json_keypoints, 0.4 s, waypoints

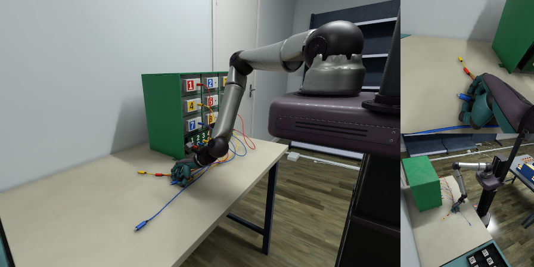R 497 136 -4, 16 49 -85, 96 -26 3, 11, tips 18 28 106, 17 66 108, 6 43 74, -10 40 66, -21 39 59. Base. Camera -9 576 418, 61 -73 -31, -77 -63 -3
{"arm": {"points": [477.3, 76.5, 99.1, 481.7, 139.6, -4.1, 511.9, 131.5, -3.0], "thumb": [18.2, 28.5, 105.5], "index": [17.4, 65.9, 107.5], "middle": [6.5, 43.5, 73.8], "ring": [-9.7, 40.0, 66.2], "little": [-21.5, 39.3, 59.3]}, "base": [0.0, 0.0, 0.000]}

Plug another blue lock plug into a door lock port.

{"arm": {"points": [477.3, 76.2, 95.5, 484.9, 138.4, -7.6, 508.8, 131.9, -6.8], "thumb": [17.5, 32.5, 106.4], "index": [18.4, 60.9, 107.5], "middle": [6.5, 43.6, 73.9], "ring": [-9.7, 40.0, 66.3], "little": [-21.3, 39.1, 59.7]}, "base": [0.2, 0.0, 0.000]}
